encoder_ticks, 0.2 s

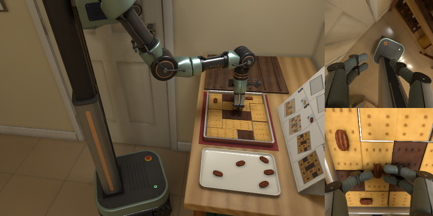R joints 21 4 70 4 -91 109, 530 -271 17, 0 0 -100, -34 -94 0, 20, tips 0 -20 129, 12 17 131, -12 17 130. L joints -41 4 141 3 -100 113, 200 245 97, 0 0 -100, 34 -94 0, 45, tips 0 32 145, 12 -30 146, -12 -30 146. Torso joints 916. Base. Camera 50 -1064 728, 15 77 -62, 97 -23 -6
2288,2095,2841,2091,1015,3285,20,0,-20,129,12,17,131,-12,17,130,1580,2093,3658,2081,910,3336,45,0,32,145,12,-30,146,-12,-30,146,916,0,0,2048

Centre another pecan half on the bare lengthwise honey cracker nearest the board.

2288,2095,2841,2091,1015,3285,21,0,-19,129,12,18,130,-12,19,130,1580,2093,3658,2081,910,3336,46,0,32,145,12,-31,146,-12,-31,146,916,0,0,2048
